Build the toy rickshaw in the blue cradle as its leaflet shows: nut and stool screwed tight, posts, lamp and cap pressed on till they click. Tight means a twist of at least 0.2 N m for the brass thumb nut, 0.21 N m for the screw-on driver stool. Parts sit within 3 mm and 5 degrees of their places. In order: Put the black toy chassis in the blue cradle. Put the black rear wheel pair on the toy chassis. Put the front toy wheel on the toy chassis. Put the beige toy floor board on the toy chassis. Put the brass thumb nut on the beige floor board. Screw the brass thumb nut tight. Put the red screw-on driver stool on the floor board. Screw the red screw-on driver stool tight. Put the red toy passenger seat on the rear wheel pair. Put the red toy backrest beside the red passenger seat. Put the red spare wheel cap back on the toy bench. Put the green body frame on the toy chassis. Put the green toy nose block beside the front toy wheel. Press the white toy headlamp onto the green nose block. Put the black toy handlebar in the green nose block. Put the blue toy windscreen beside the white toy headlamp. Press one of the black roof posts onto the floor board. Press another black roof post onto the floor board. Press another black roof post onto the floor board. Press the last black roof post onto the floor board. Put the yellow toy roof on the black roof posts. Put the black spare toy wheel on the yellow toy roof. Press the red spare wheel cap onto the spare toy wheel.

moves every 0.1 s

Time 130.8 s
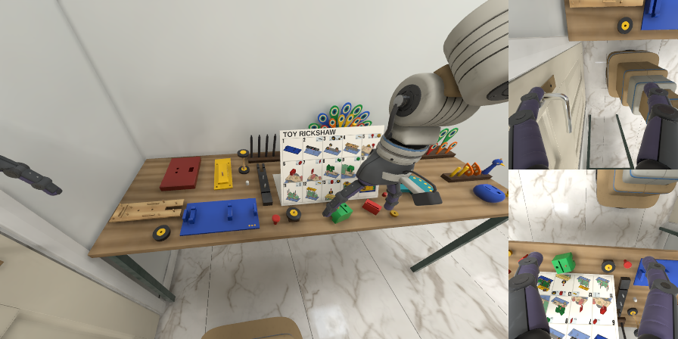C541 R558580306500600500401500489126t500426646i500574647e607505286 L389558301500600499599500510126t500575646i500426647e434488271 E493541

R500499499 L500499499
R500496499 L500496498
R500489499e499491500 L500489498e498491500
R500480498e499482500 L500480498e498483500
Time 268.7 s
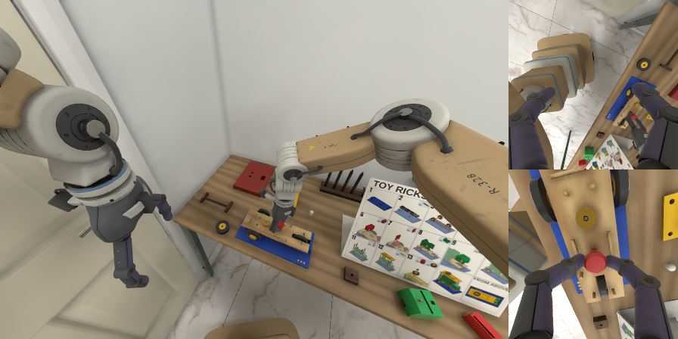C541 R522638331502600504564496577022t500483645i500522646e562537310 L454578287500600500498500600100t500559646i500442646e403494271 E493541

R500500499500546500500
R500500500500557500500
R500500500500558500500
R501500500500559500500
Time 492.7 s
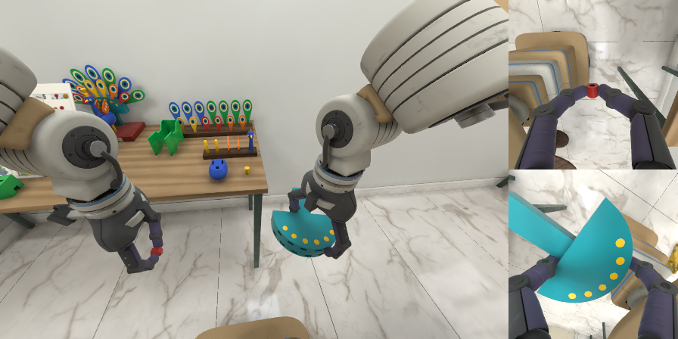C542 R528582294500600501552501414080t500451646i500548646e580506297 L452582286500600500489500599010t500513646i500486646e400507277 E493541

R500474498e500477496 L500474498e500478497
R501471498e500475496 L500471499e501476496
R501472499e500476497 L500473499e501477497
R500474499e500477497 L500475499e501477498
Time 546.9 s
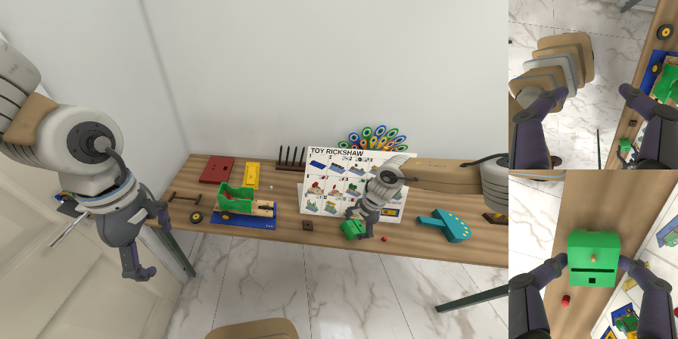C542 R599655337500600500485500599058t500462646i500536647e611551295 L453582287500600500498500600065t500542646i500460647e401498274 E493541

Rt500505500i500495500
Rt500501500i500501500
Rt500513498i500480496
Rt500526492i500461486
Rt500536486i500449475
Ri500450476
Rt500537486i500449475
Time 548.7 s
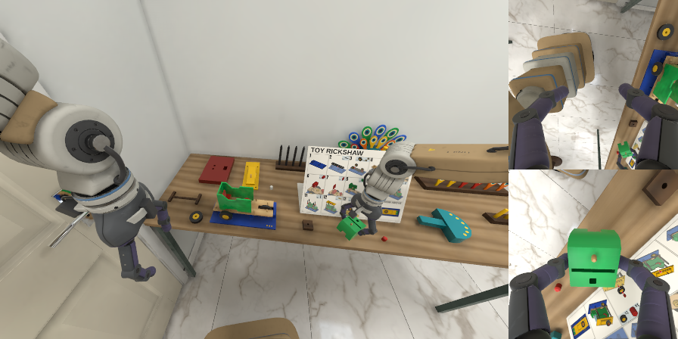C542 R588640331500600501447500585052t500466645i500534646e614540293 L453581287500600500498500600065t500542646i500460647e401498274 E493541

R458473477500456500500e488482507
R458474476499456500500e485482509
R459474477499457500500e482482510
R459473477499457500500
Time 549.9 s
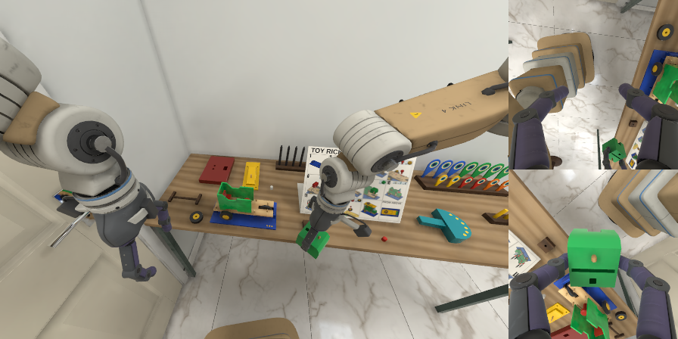C542 R538610305500600501434501425052t500466645i500534646e586516303 L454582287500600500498500600065t500542646i500460647e402498274 E493541

R473482484499471500500
R482487490499481500500
R491493495499491501500
R497497497500497501500
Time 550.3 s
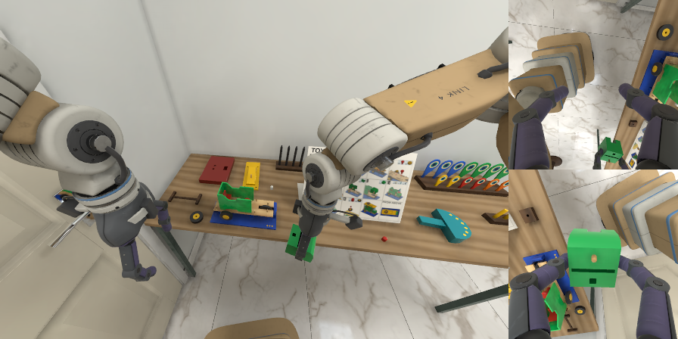C542 R530605300500600500460500409052t500466645i500534646e578512303 L454582287500600500498500600065t500542646i500460647e402498274 E493541

hold
hold
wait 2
R501499499
hold
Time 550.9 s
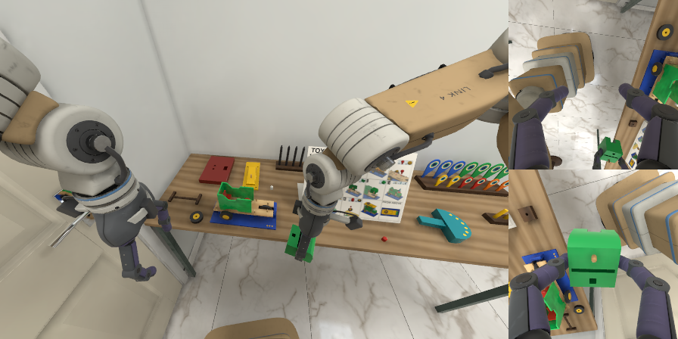C542 R530605300499600500460500409052t500466645i500534646e579512303 L454582287500600500498500600065t500542646i500460647e402498274 E493541

R501499499
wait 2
B502499502
B508497508
B516493517
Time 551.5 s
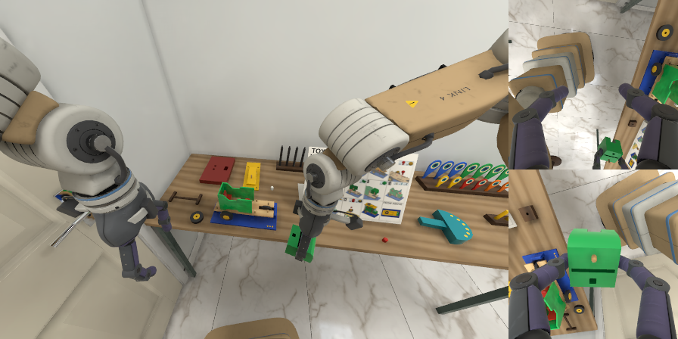C541 R530605301499600501460500409052t500466645i500534646e579512304 L454581287500600500498500600065t500542646i500460647e402498275 E493541

B526489527
B533486534
B539485539
B541484542
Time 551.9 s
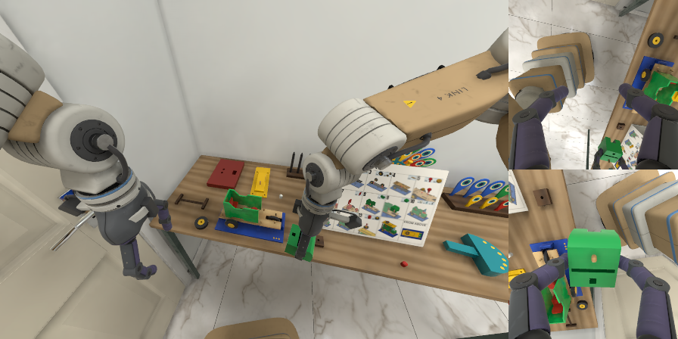C541 R530605301499600500460500409052t500466645i500534646e578512303 L453582288500600500498500600065t500542646i500460647e402498274 E493541

B542484544
B541484543
B539485539
B533487533
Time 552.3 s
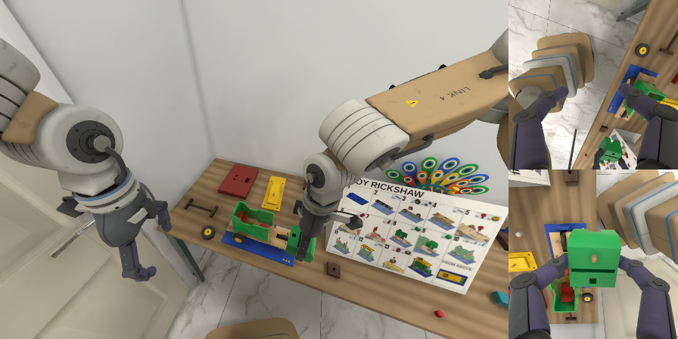C542 R530605300499600500460500409052t500466645i500534646e579512303 L454582287500600500498500600065t500542646i500460647e402498274 E493541

B525490526
B515493516
hold
hold
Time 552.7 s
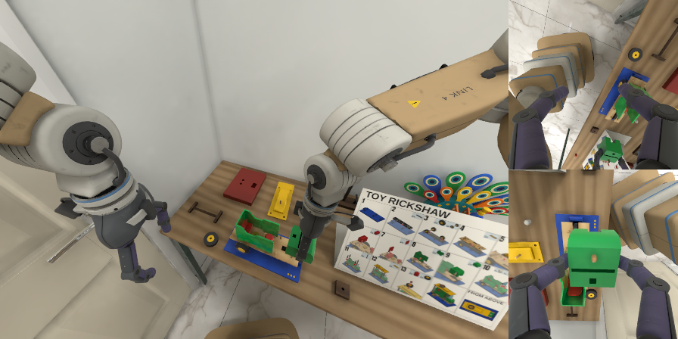C542 R530605299499600500460500409052t500466645i500534646e579511302 L454581286500600500498500600065t500542646i500460647e402497273 E493541

hold
hold
hold
hold
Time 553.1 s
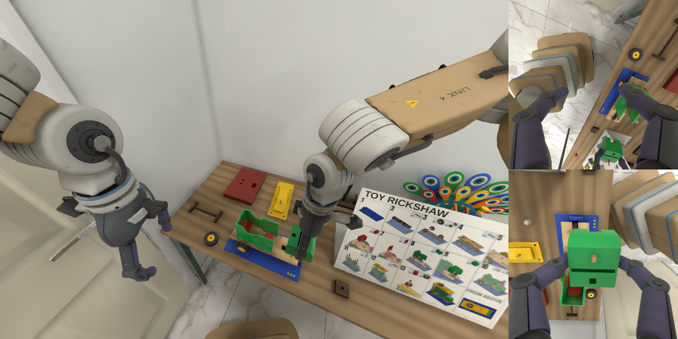C542 R530605300499600500460500409052t500466645i500534646e579512303 L454582287500600500498500600065t500542646i500460647e402498274 E493541

hold
hold
hold
hold
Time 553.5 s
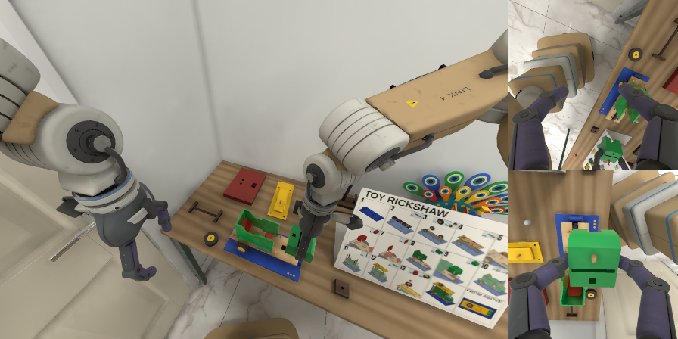C542 R530605300499600500460500409052t500466645i500534646e579512303 L454582287500600500498500600065t500542646i500460647e402498274 E493541

R500500500
R501505502
R501512505
R501523511
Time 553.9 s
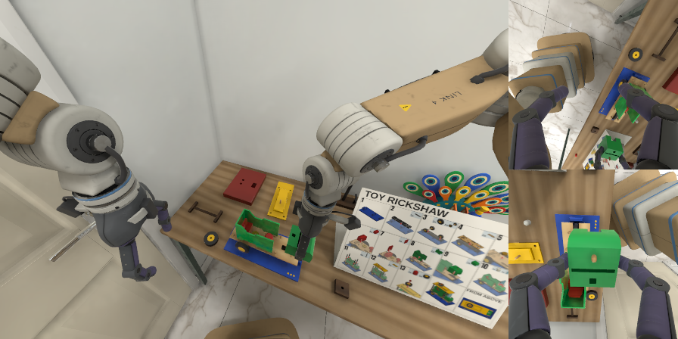C542 R530608302499600500460500408052t500466645i500534646e579514304 L454582287500600500498500600065t500542646i500460647e402498274 E493541

R501532517
R502538520
R502540521
R502539518
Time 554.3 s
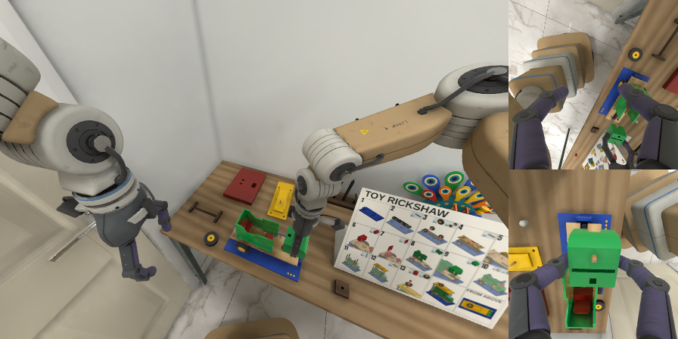C542 R530623310500600499460499408052t500466645i500534646e577526308 L454582287500600500498500600065t500542646i500460647e402498274 E493541

R502534515501500500500
R502525509e494516503
R501514504
R500505501501500500500
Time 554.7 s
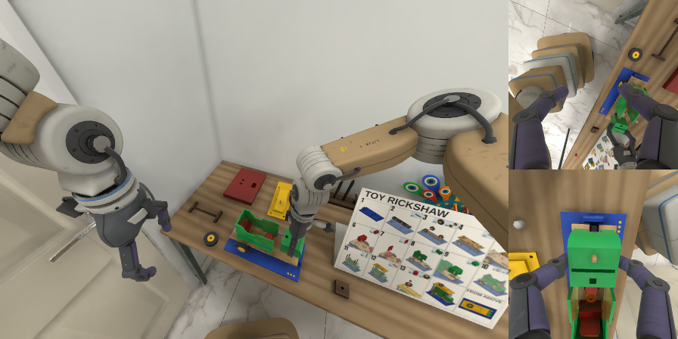C542 R531634314500600500460500408052t500466645i500534646e575533309 L454582287500600500498500600065t500542646i500460647e402498274 E493541

hold
hold
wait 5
R500499499
R500500499
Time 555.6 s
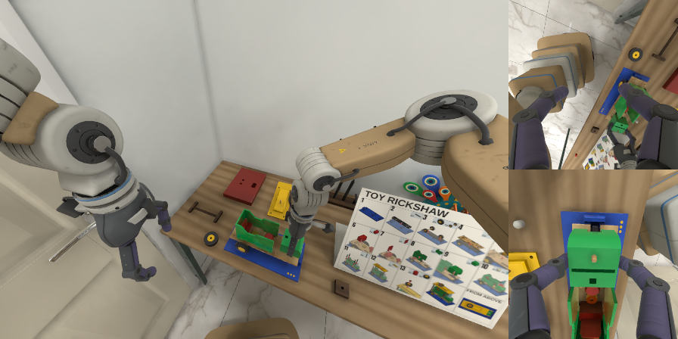C542 R531635314500600500460500408052t500466645i500534646e575533309 L454582287500600500498500600065t500542646i500460647e402498274 E493541

R500502499499499500500
R500503499
R500503499499500499500
R500503499
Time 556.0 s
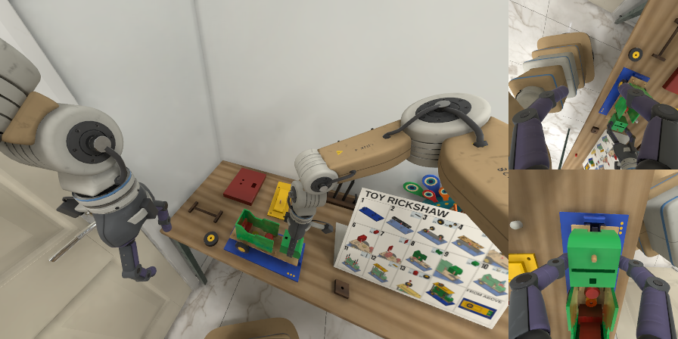C542 R531637314501600499460499408052t500466645i500534646e574535310 L454582287500600500498500600065t500542646i500460647e402498274 E493541

R500504499
R501504499
R501504498
R500504499
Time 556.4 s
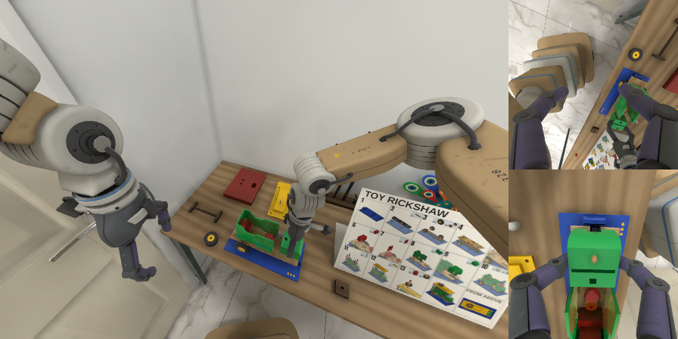C542 R531639314501600499460499408052t500466645i500534646e574536310 L454582287500600500498500600065t500542646i500460647e402498274 E493541

R500504499
R501505498
R501505498
R501505499
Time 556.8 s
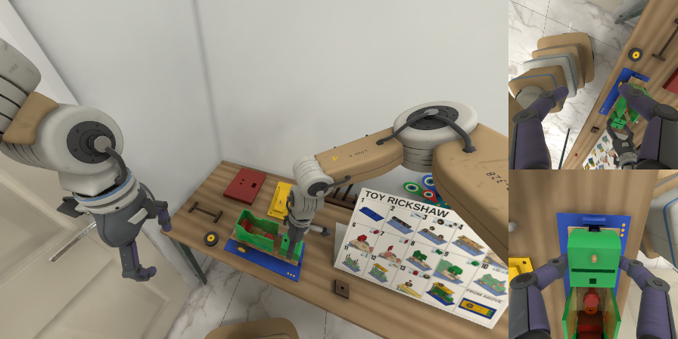C542 R531641314501600499460499408052t500466645i500534646e573538310 L454582287500600500498500600065t500542646i500460647e402498274 E493541

R501503499i500448474
hold
R500500499
hold
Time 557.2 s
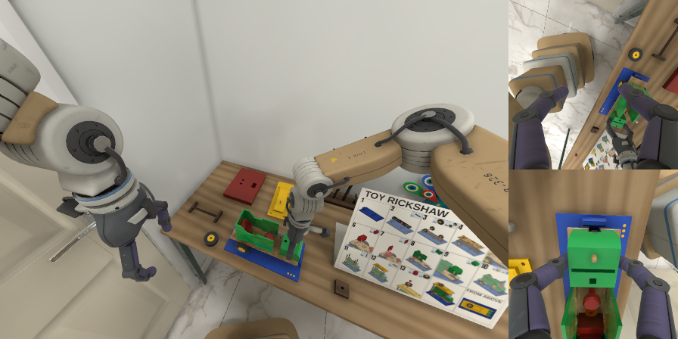C542 R531642314501600499460499408052t500466645i500534646e573539310 L454582287500600500498500600065t500542646i500460647e402498274 E493541

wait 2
Rt500526493i500461486
Rt500508499i500488498
Rt500499500i500501500
Rt500497500i500503500
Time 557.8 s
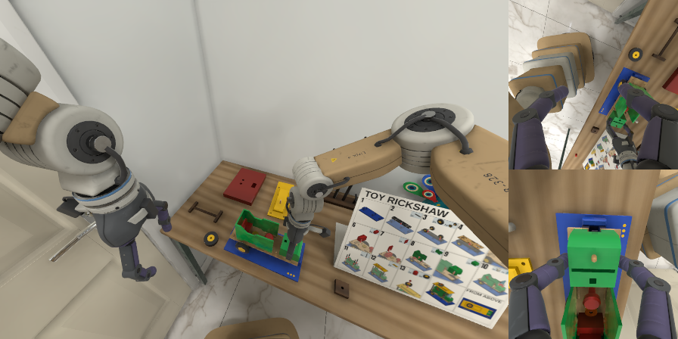C542 R531642314501600499460499408055t500465646i500536646e573539310 L454582287500600500498500600065t500542646i500460647e402498274 E493541

Rt500495500i500505500
Rt500487500i500513500
hold
Rt500493500i500507500
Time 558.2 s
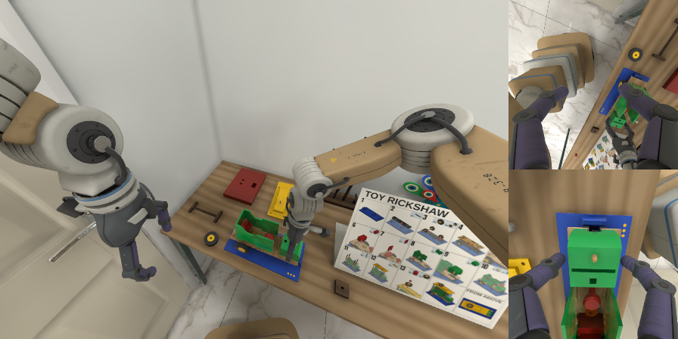C542 R531642314501600499460499408076t500453646i500546647e573539310 L454582287500600500498500600065t500542646i500460647e402498274 E493541

hold
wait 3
R501498499
R501493499
R501487499
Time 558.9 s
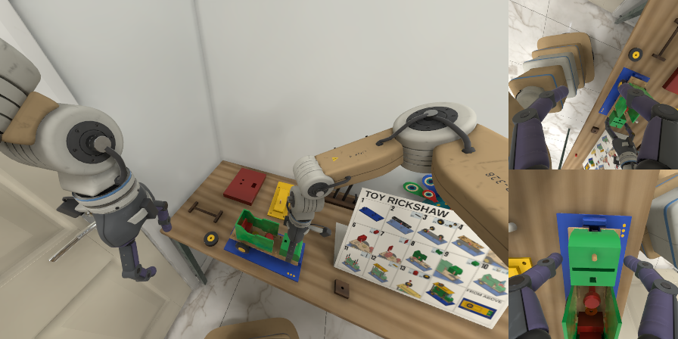C542 R531641314501600499460499408080t500452646i500548647e573538310 L454582287500600500498500600065t500542646i500460647e402498274 E493541

R501480501
R503474505t500501500i500499500
R509471516
R516472526500503500500t500506500i500495500
